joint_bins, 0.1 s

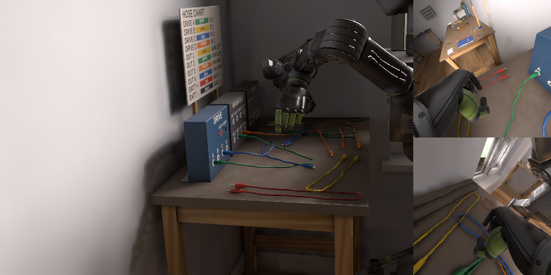R joints 113 34 -121 90 -59 110 36, 413 -261 65, 6 -19 -98, -96 -28 0, 17, tips 17 24 107, 17 69 108, 6 43 74, -10 40 66, -21 40 60. L joints 137 45 -125 126 -88 104 -17, 399 283 137, 24 0 -97, 1 -100 0, 9, tips 18 -30 107, 18 -64 108, 7 -43 74, -10 -40 66, -21 -39 59. Torso joints 256. Base. Camera 142 1651 504, 32 -91 -26, -95 -31 -7

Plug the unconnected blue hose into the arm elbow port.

130 126 126 129 128 127 126 45 128 128 128 128 128 128 128 128 128 128 128 128 128 128 128 128 128 128 128 128 128 128 24 128 128 128 128 128 128 128 128 128 128 128 128 128 128 128 127 128 128 128
